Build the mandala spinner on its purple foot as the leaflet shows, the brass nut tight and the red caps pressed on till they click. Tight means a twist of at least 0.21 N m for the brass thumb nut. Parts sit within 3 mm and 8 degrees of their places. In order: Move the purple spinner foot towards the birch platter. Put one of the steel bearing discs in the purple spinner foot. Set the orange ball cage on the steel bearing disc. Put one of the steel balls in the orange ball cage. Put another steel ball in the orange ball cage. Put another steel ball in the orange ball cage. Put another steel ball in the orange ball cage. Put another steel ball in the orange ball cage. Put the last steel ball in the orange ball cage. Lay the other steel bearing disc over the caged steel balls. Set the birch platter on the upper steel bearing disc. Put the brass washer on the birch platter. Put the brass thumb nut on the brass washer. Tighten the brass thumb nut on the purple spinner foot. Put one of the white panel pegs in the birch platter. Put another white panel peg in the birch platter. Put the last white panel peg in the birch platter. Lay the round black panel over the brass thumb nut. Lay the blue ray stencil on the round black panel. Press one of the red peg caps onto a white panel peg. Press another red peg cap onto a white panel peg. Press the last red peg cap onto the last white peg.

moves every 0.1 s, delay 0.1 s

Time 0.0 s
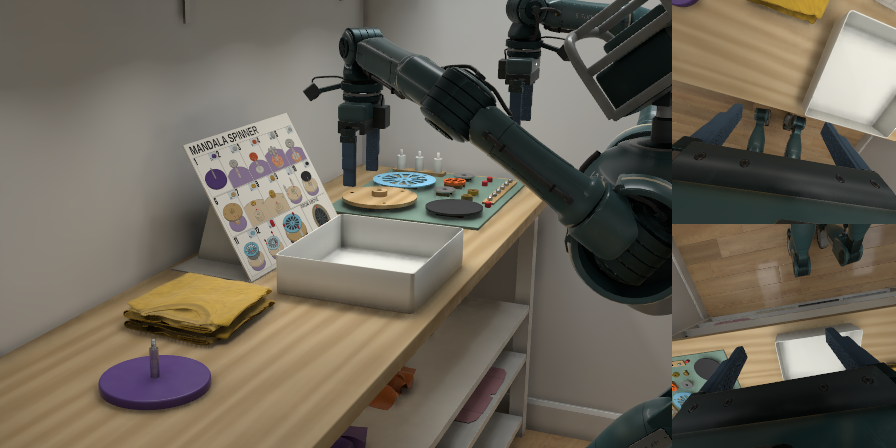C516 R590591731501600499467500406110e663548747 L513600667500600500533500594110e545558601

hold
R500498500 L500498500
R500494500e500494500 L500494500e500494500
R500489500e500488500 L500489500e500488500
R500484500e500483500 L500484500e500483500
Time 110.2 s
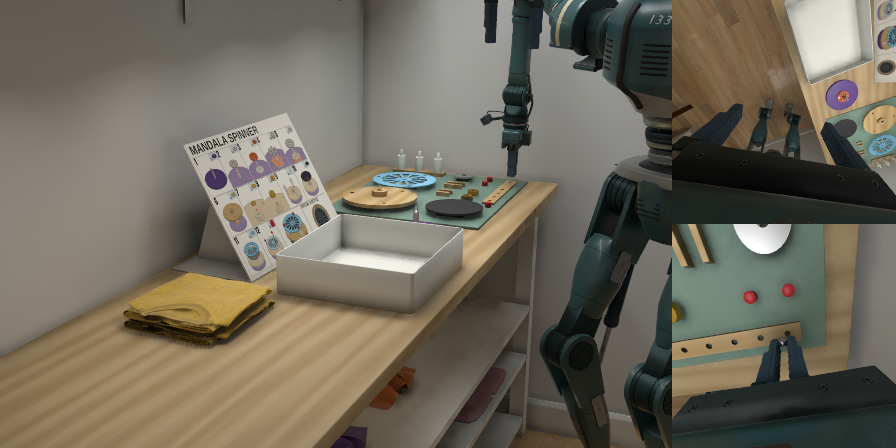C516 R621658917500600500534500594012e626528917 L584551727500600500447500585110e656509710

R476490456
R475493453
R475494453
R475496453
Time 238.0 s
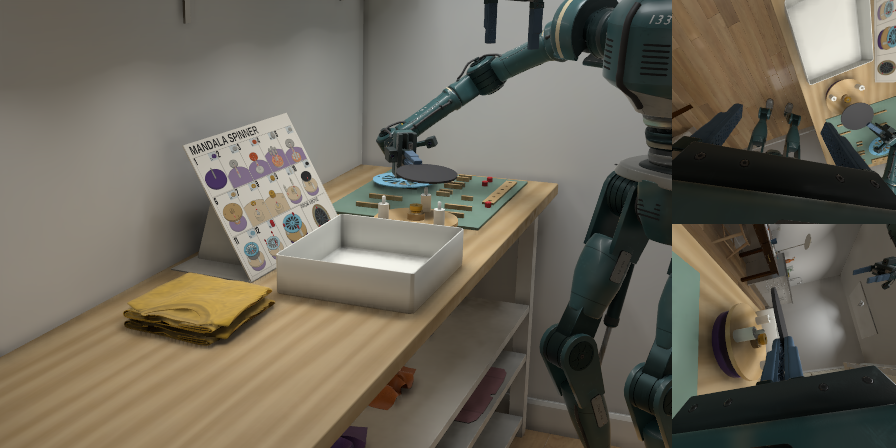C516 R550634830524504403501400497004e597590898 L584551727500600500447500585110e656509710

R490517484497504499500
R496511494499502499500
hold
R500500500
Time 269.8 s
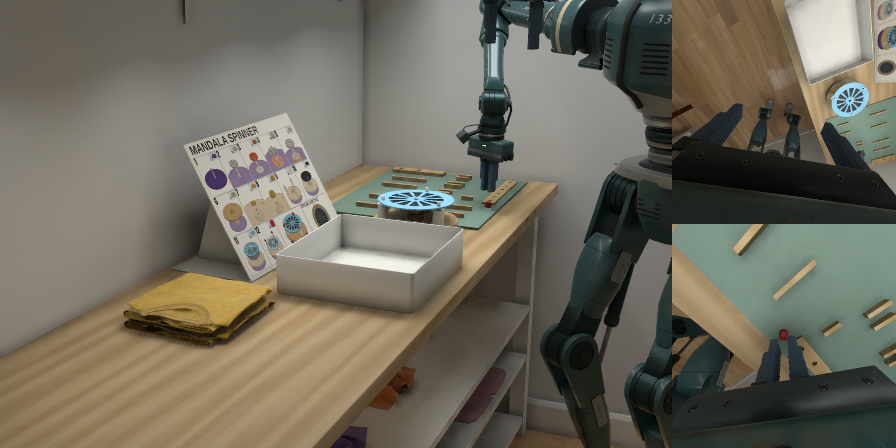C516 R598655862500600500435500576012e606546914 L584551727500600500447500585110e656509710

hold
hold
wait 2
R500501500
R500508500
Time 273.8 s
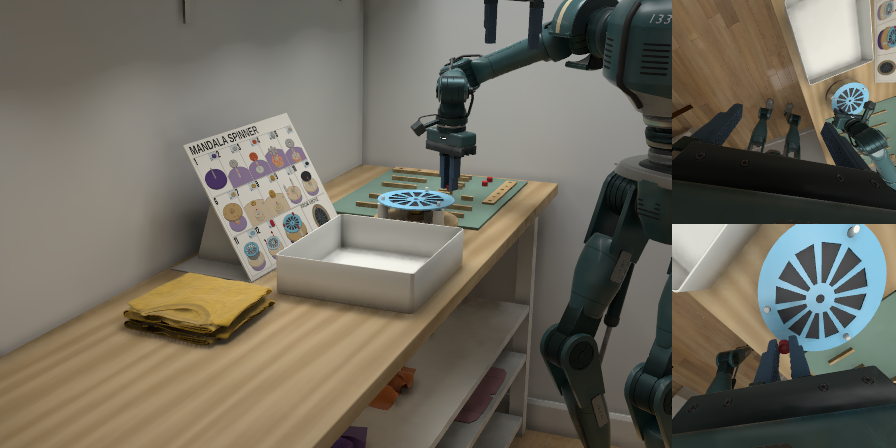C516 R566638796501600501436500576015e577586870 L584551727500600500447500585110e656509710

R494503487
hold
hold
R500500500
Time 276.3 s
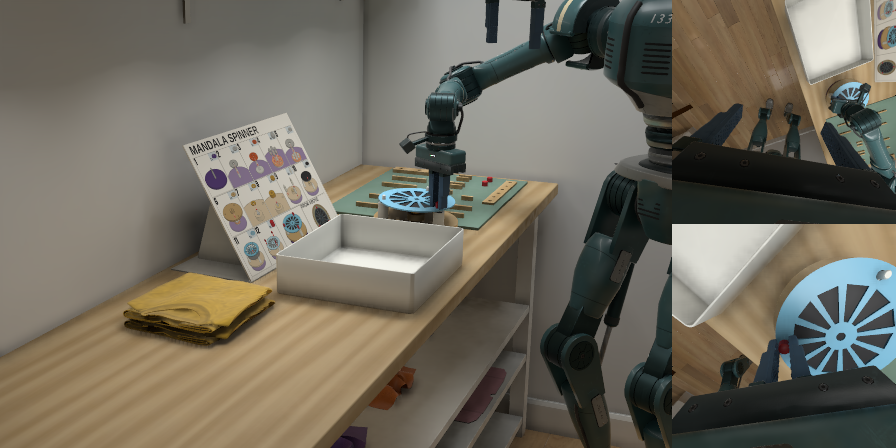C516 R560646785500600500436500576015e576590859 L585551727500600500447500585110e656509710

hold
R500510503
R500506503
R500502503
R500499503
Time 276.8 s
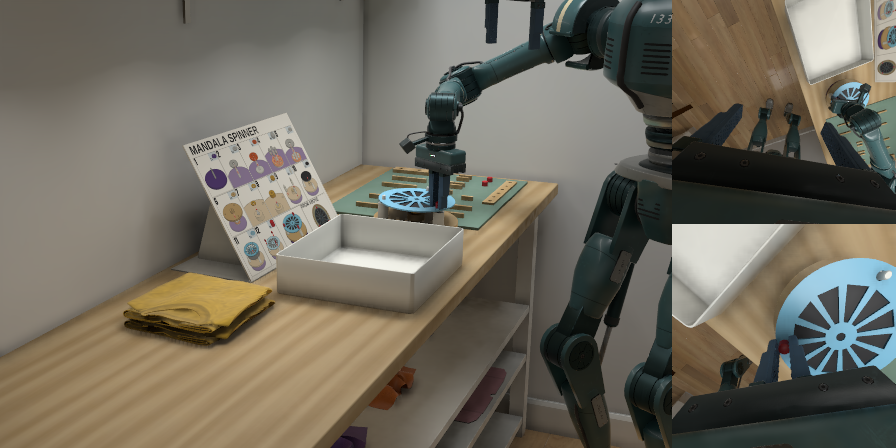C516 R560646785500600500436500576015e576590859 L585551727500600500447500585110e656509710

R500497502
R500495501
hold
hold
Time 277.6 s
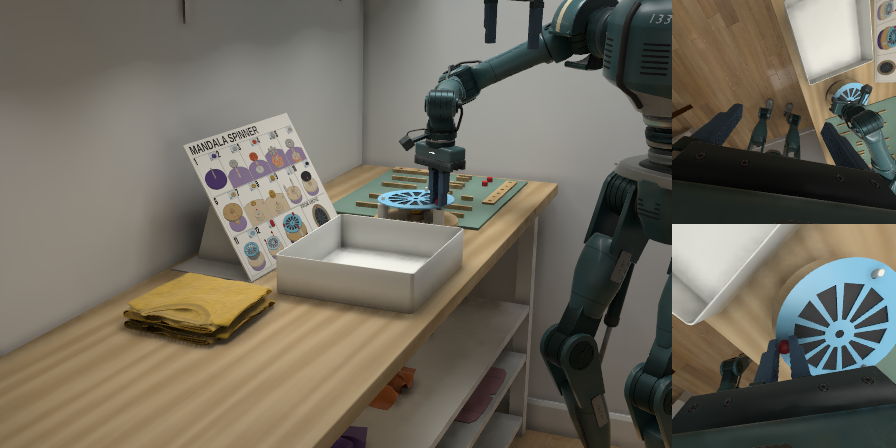C516 R559644786500600500436500576015e576589860 L584551727500600500447500585110e656509710

hold
hold
hold
R500501500500500500512
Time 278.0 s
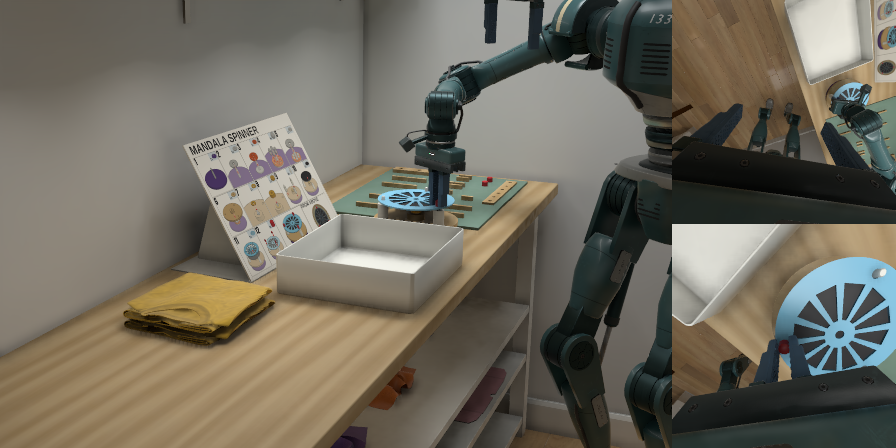C516 R559645786500600500436500576015e576589859 L584551727500600500447500585110e656509710

hold
hold
hold
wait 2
R500488500500500500504
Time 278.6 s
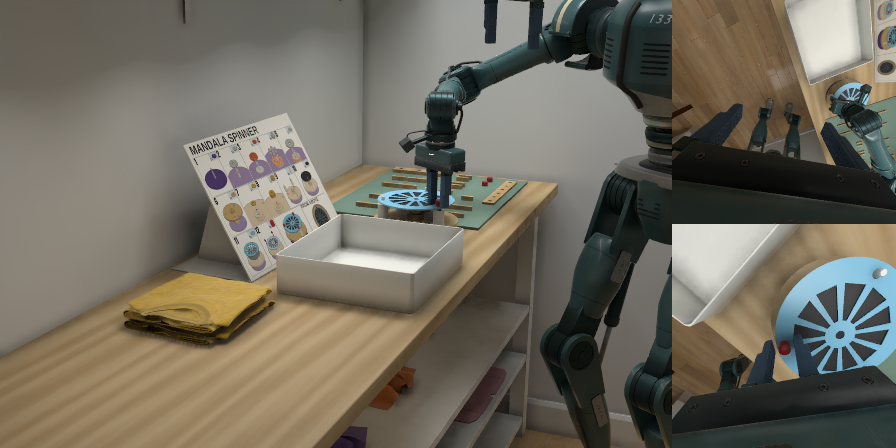C516 R559645786500600500436500576027e576589859 L584551727500600500447500585110e656509710

R501478503
R505478516499499501500
R510486530499498501500
R514494542499497501500
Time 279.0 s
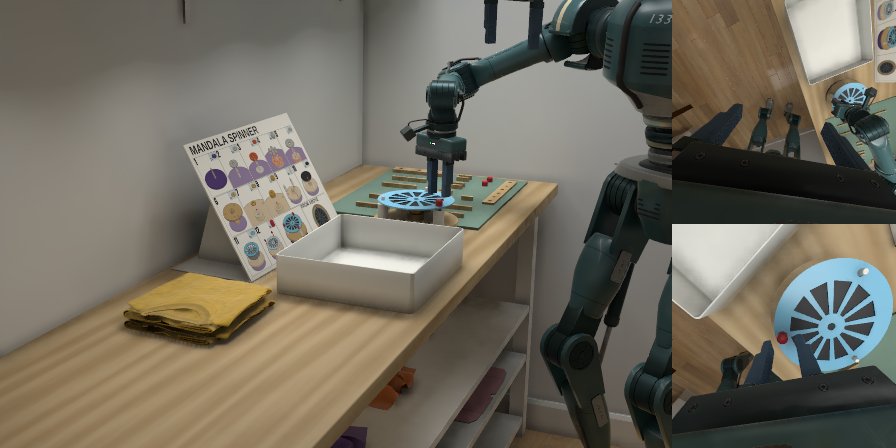C516 R560638789499600500435500576031e575587863 L584551727500600500447500585110e656509710

R516500548498497501500
R517504551498497501500
R516505550499497501500
R516506550499497502500
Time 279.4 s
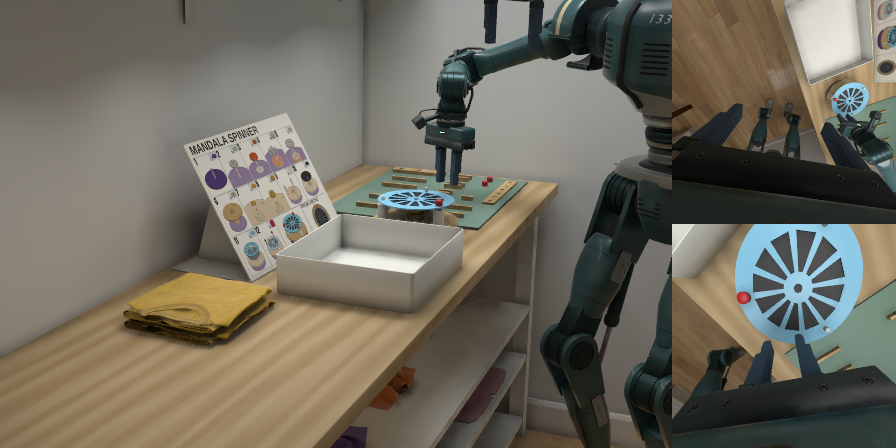C516 R567637808498600497432501573031e582581884 L584551727500600500447500585110e656509710

R517507550498497502500
R517507550498497501500
R517507550499497501500
R516508551499497501500
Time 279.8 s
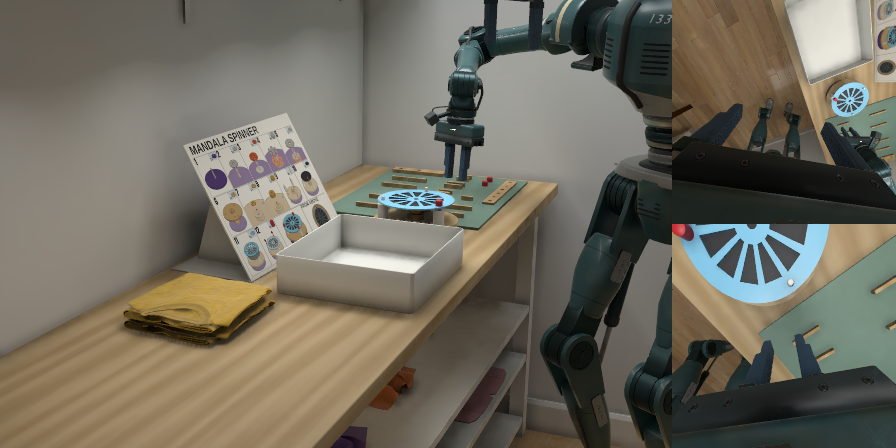C516 R574640830495600494429501570031e593568904 L584551727500600500447500585110e656509710

R516508551499497501500
R517508551499497501500
R517508551498497502500e529455509
R517507551498497502500
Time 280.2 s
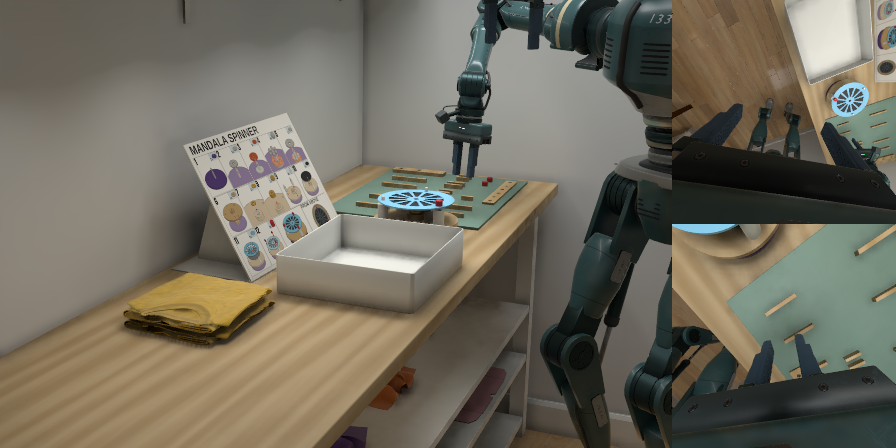C516 R581643851494599492426501567031e606546914 L584551727500600500447500585110e656509710

R517507550498497501500
R517508551499497501500
R517508550499497501500
R517507551498496501500
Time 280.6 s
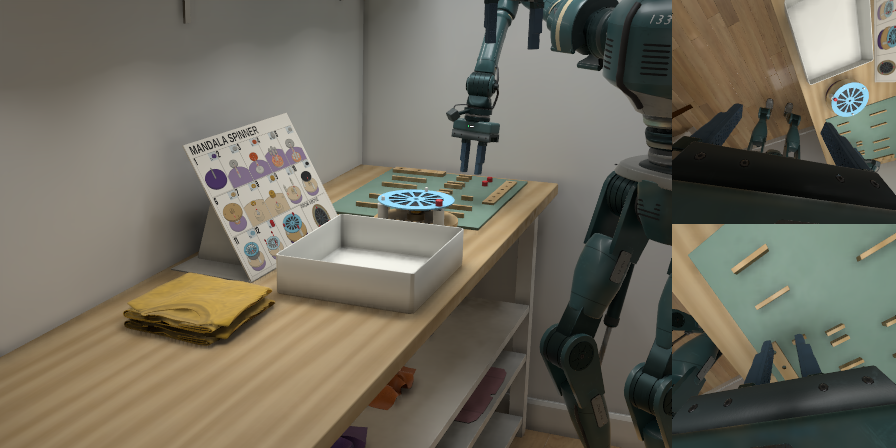C516 R589647873492599489423501564031e616530915 L584551727500600500447500585110e656509710

R517507548498497501500
R514506543499497502500
R511505536499497502500
R510505533499498501500e469498482
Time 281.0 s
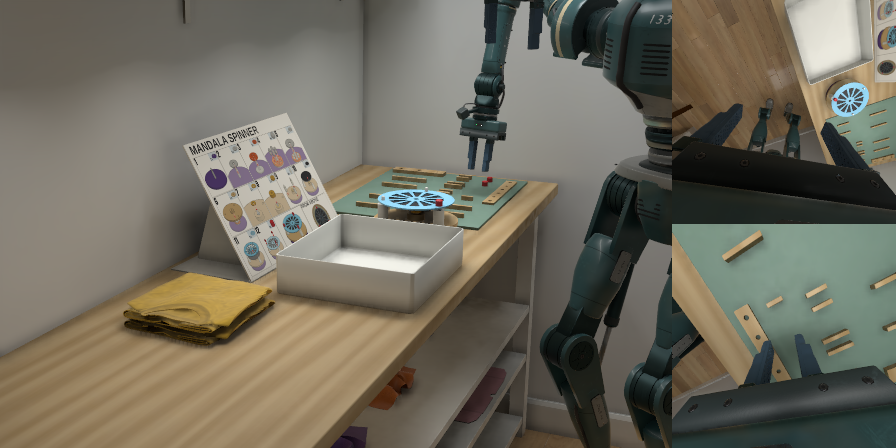C516 R596650893490599486421501561031e615522911 L584551727500600500447500585110e656509710

R513507538499498501500e477507490
R515508543498497501500e487514499
R514507538
R510506528499498500500
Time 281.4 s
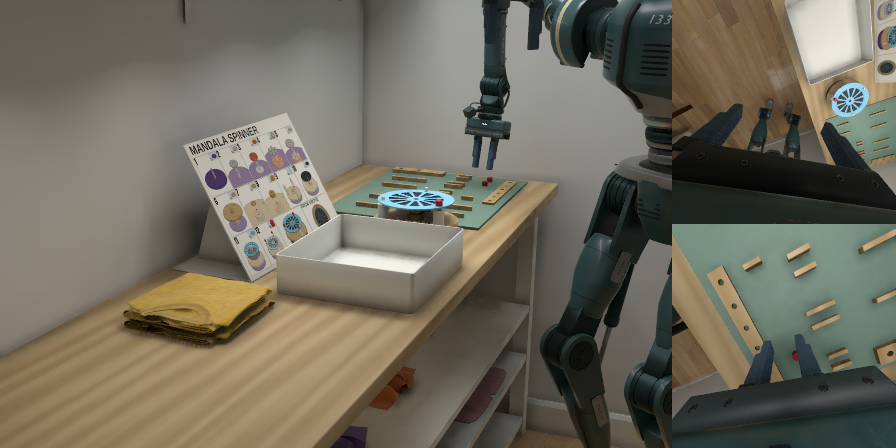C516 R601652910489598484419500558031e604524906 L584551727500600500447500585110e656509710

R505504516
hold
hold
hold
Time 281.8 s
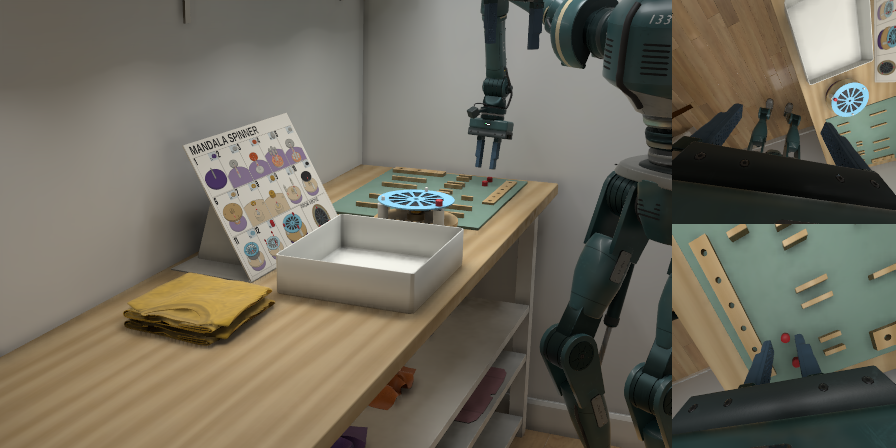C516 R604654917489598482418501557031e603528907 L584551727500600500447500585110e656509710

R500509500501501501500
R500518500
R500522500
R500520500
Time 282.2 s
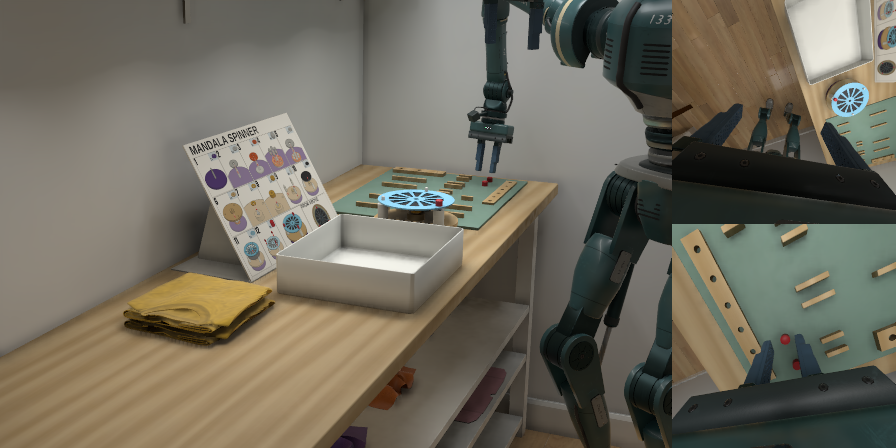C516 R604657917488598483418500557031e604531909 L584551727500600500447500585110e656509710

R500517500
R500513500
R500508500
hold
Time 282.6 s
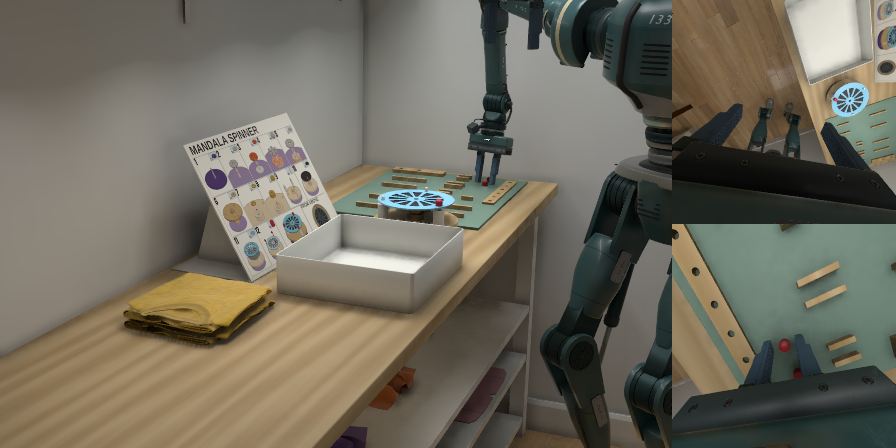C516 R604665917488598483418500557031e604538911 L584551727500600500447500585110e656509710

hold
hold
R500500500500500500469
hold
hold
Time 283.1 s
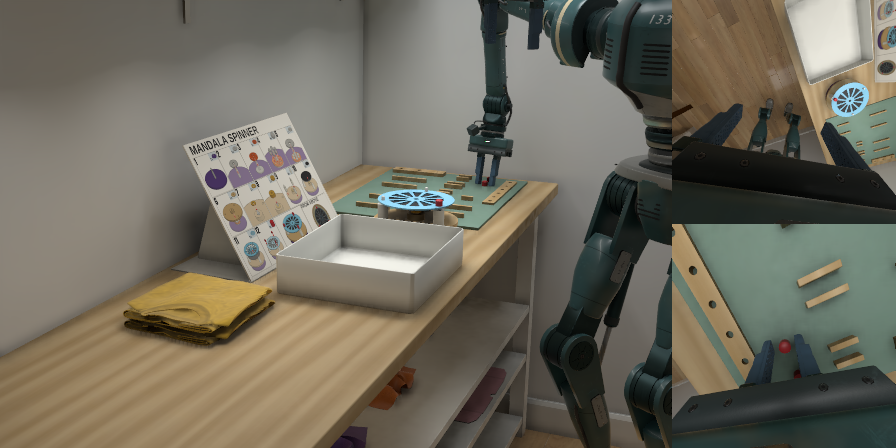C516 R604665917488598483418500557025e604538911 L584551727500600500447500585110e656509710

hold
hold
hold
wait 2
R500489499
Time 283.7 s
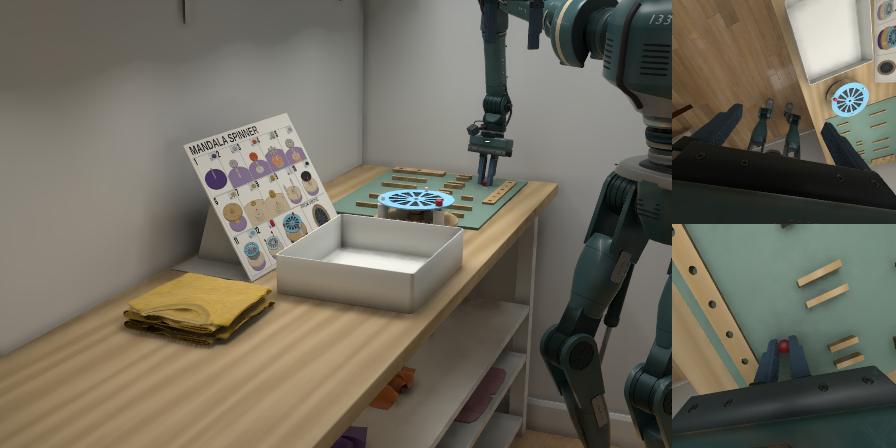C516 R604665917488598483418500557015e604538911 L584551727500600500447500585110e656509710

R498477496
R492472485
R486474471
R482479460
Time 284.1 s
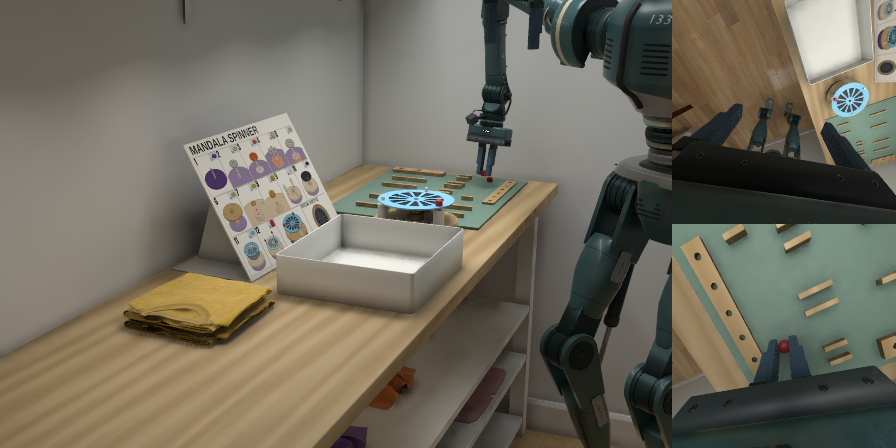C516 R602658915488598483418499557015e604530909 L584551727500600500447500585110e656509710

R479484454
R477487452
R476488452
R477490452
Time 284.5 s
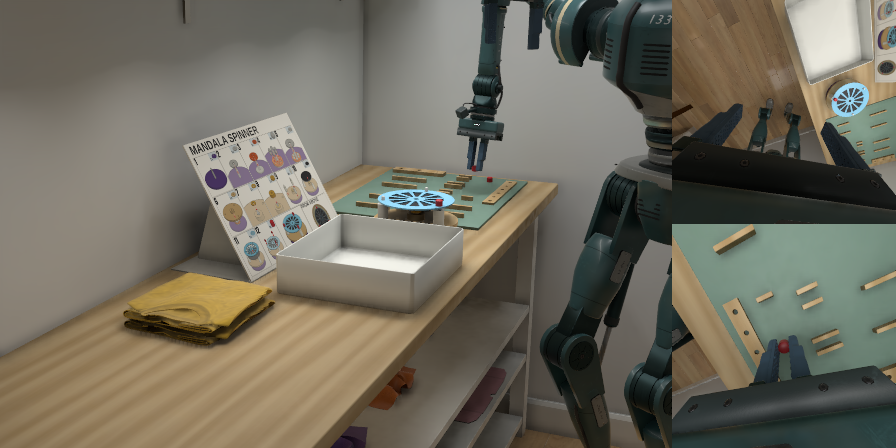C516 R592650894488598484418500557015e606521906 L584551727500600500447500585110e656509710

R477490451500501501500e524516521
R477490451e512521516
R476490452e498523509
R476490452
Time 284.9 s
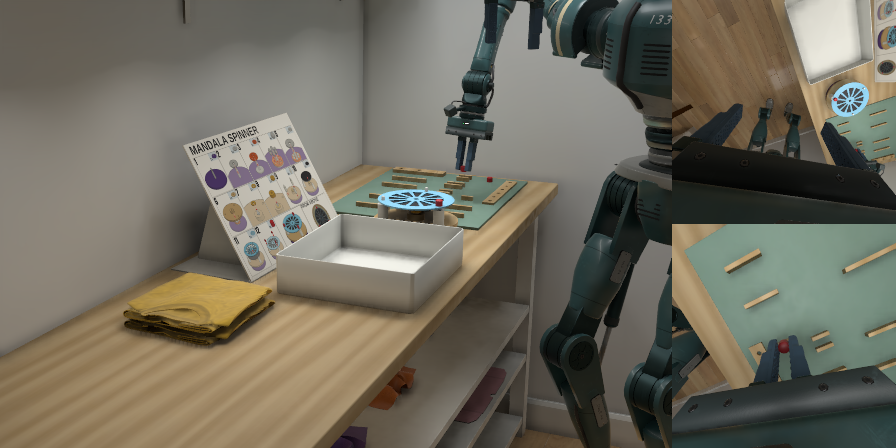C516 R583645873487598484418499557015e614526913 L584551727500600500447500585110e656509710

R476490451
R477490451499500500500
R477491452
R477491452
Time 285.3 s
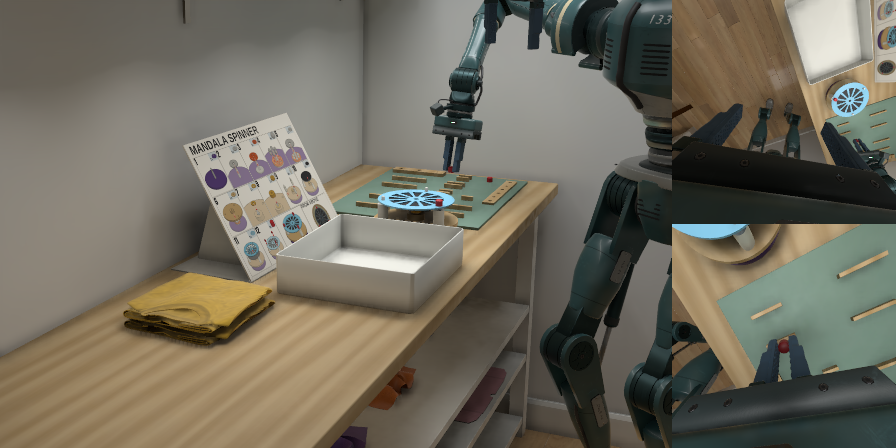C516 R572641852488598483418500557015e608539914 L584551727500600500447500585110e656509710

R476491451500501500500
R476493451
R478495453
R483499462
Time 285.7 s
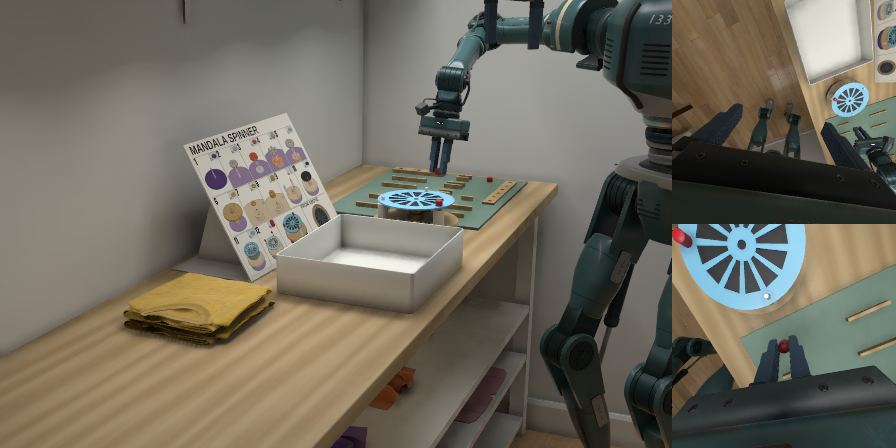C516 R562638831488598483418500557015e598561909 L584551727500600500447500585110e656509710

R487502473
R493503486
hold
hold
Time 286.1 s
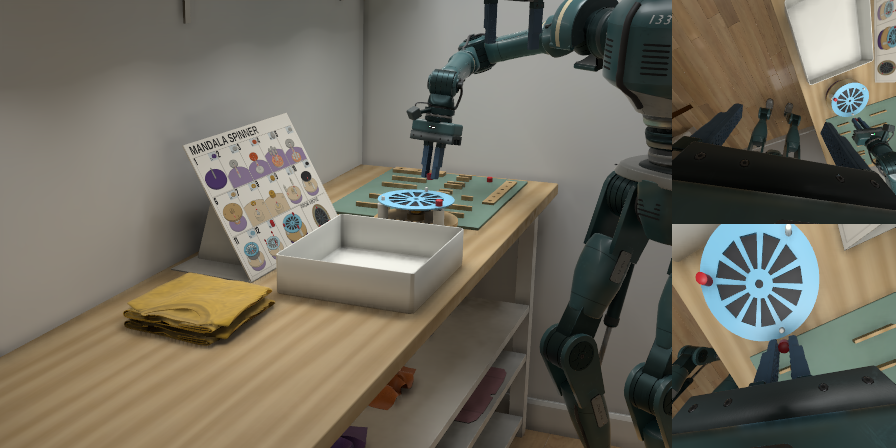C516 R558638822488598484418499557015e591575900 L584551727500600500447500585110e656509710

hold
hold
R498500497
R496501494
R496502492
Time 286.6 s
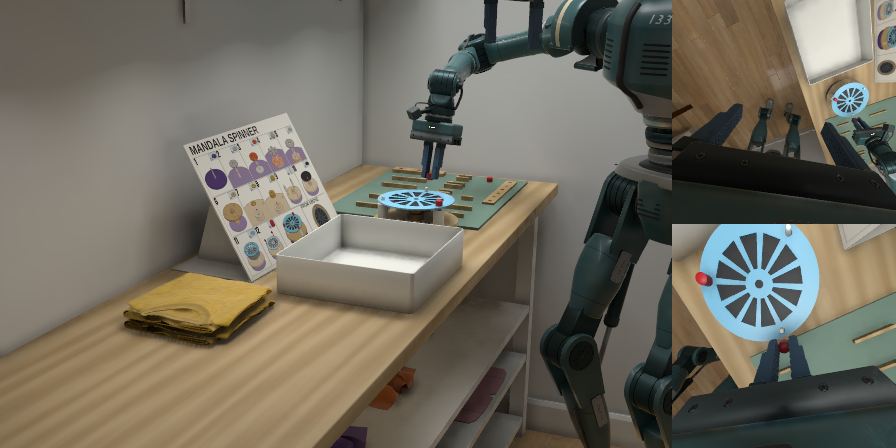C516 R557638821487598484418499557015e591575900 L584551727500600500447500585110e656509710

R496504492
R497506495
R498508497
R499509499
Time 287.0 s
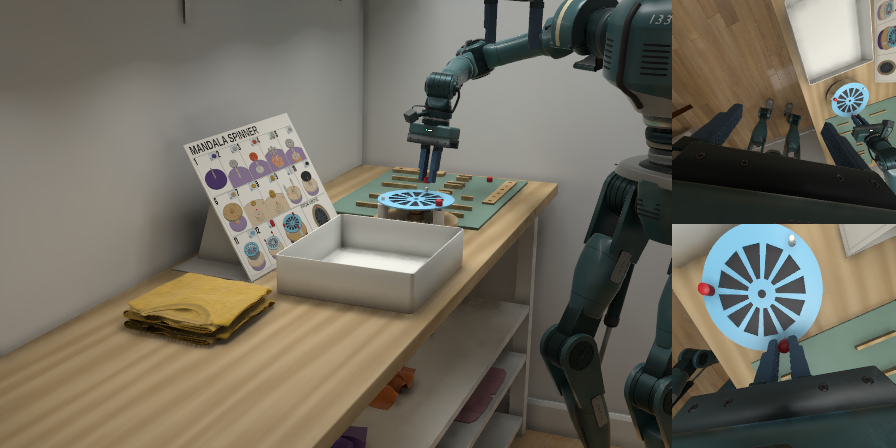C516 R556640818487598484418499557015e590579897 L584551727500600500447500585110e656509710

R500508500
R500507500
R500507499
hold
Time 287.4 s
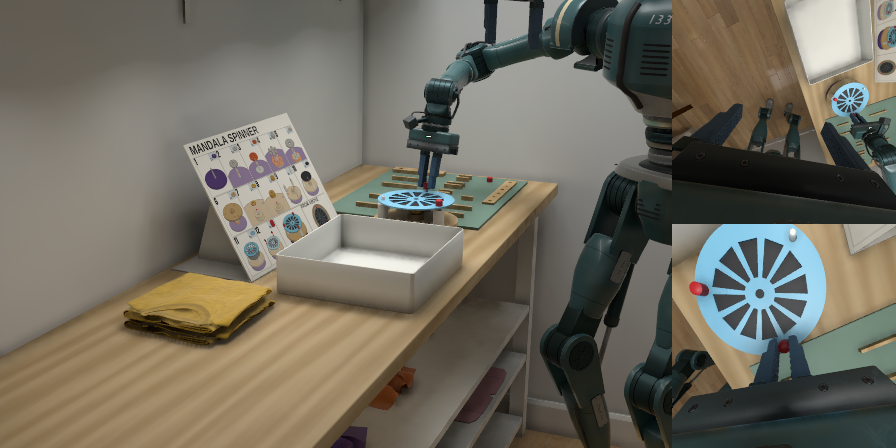C516 R556643818487598484418499557015e590580897 L584551727500600500447500585110e656509710

R500502500
hold
hold
hold
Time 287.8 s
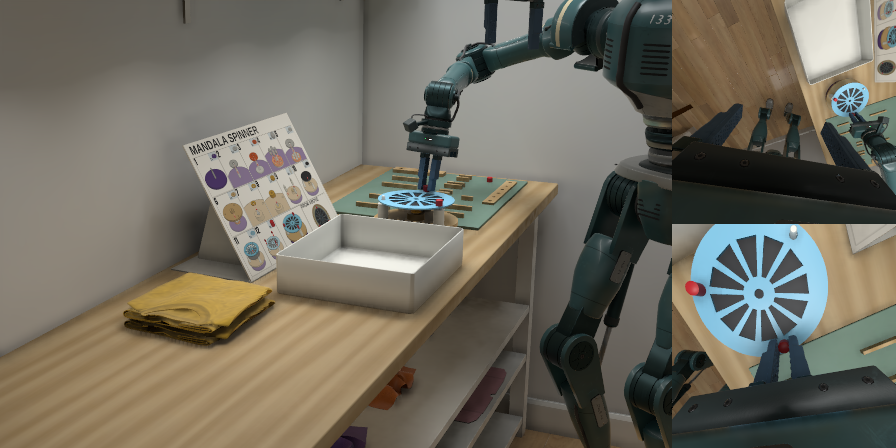C516 R556644818487598483418499557015e590581896 L584551727500600500447500585110e656509710

R500504500
R500507500
R500509500
R500512500
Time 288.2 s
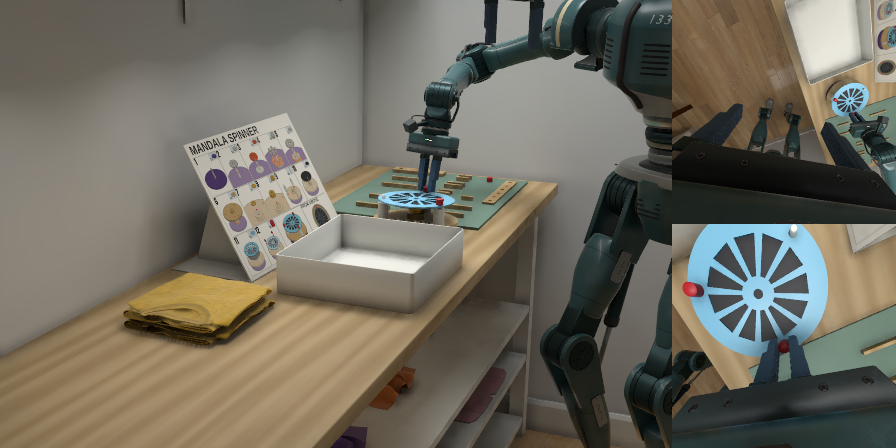C516 R555645818487598483418499557015e590581896 L584551727500600500447500585110e656509710

R500513500
hold
R500513499
R501512499
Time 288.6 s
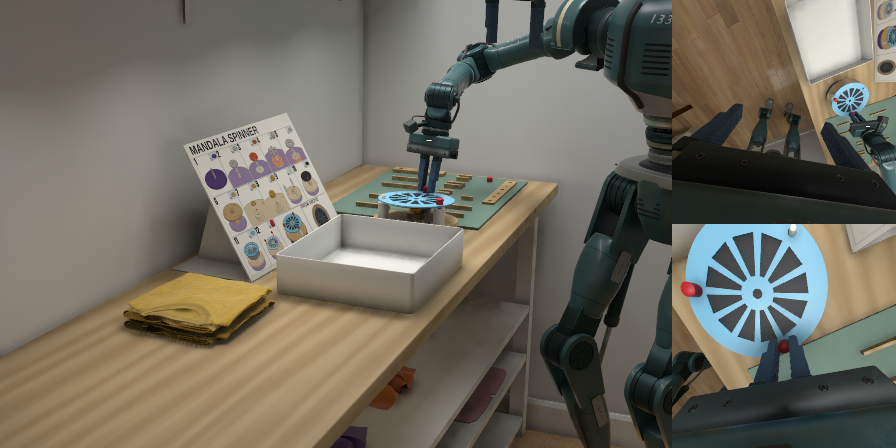C516 R555645818486598483418498557015e590581896 L585551727500600500447500585110e656509710

R501509500
R501505500
R500501500
R500497500
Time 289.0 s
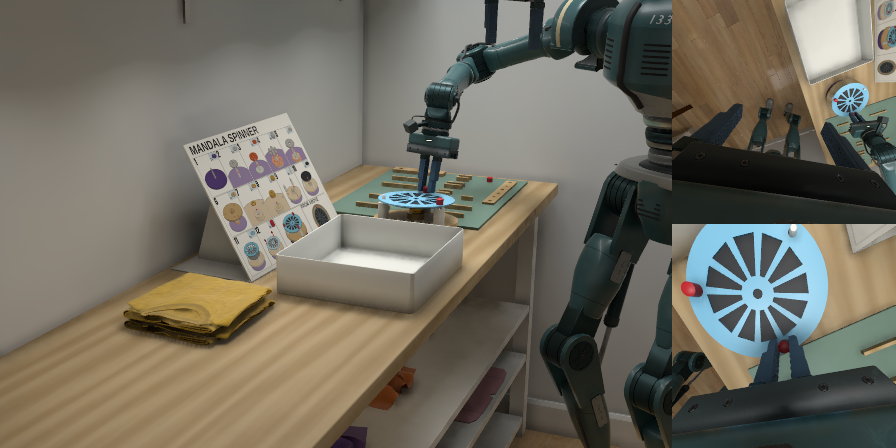C516 R555645818487598483418499557015e590581897 L584551727500600500447500585110e656509710

R500495500
R500494499
R500496499
hold
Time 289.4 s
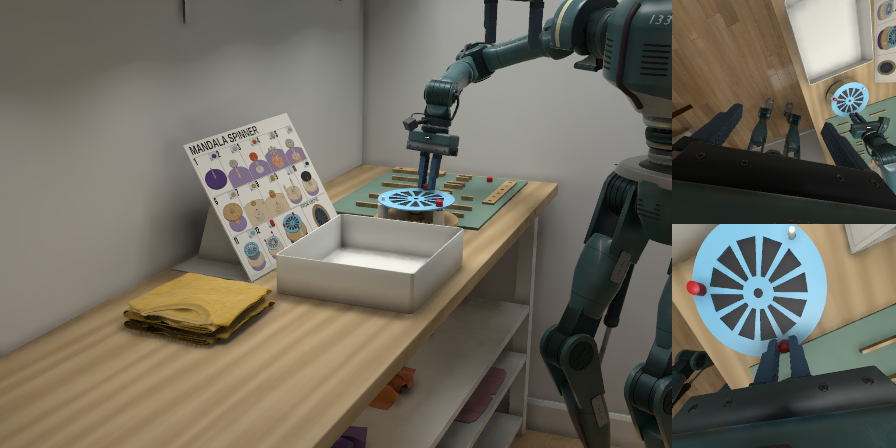C516 R555644818487598484418499557015e590580896 L584551727500600500447500585110e656509710

hold
R500501500
R500503500
R500503500
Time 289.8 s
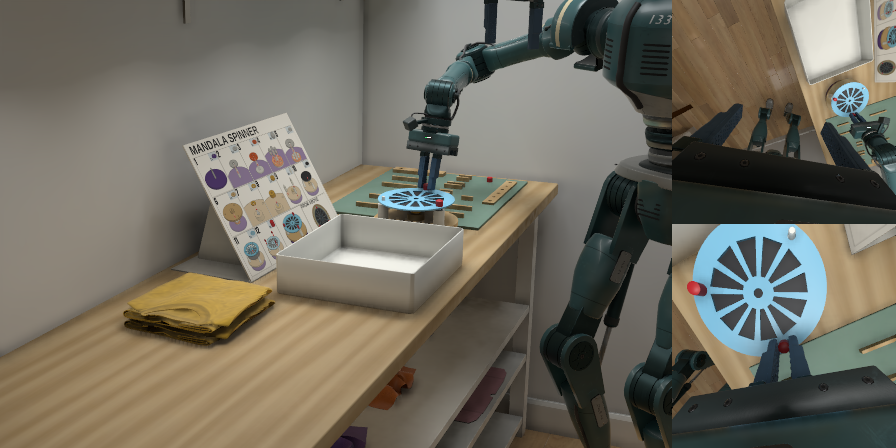C516 R555644818487598484418499557015e590580896 L584551727500600500447500585110e656509710

hold
hold
R500500500500500500512
hold
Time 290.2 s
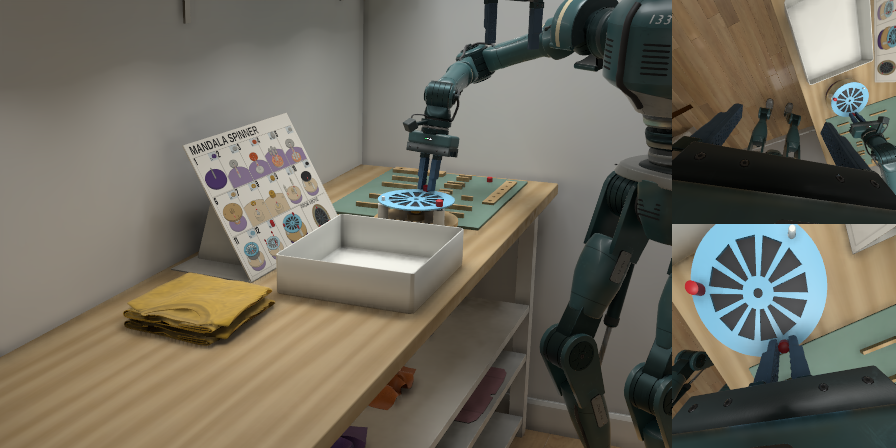C516 R555644818487598484418499557015e590581896 L584551727500600500447500585110e656509710

hold
hold
hold
hold
R501489501500500500504
